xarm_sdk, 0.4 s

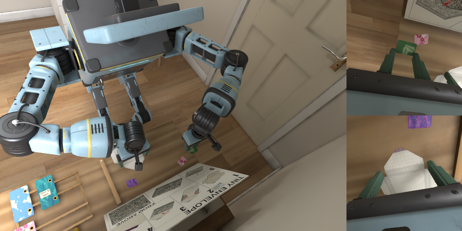R 489 -121 19, 0 0 -100, 0 -100 0, 98. L 563 105 71, 0 -1 -100, -1 -100 1, 38. Base. Camera 773 -260 839, -40 40 -83, 50 85 17
right.set_servo_cartesian([488.9, -121.5, 19.2, -180.0, -0.2, -0.1])
right.set_gripper_position(757)
left.set_servo_cartesian([563.2, 105.4, 71.3, 179.6, 0.1, -0.7])
left.set_gripper_position(291)
base.move(0.0, 0.0, 0.0)

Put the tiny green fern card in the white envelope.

right.set_servo_cartesian([468.4, -121.5, 20.0, -180.0, -0.3, -0.1])
right.set_gripper_position(804)
left.set_servo_cartesian([563.3, 105.4, 71.3, 179.6, 0.1, -0.7])
left.set_gripper_position(280)
base.move(0.2, 0.0, 0.0)
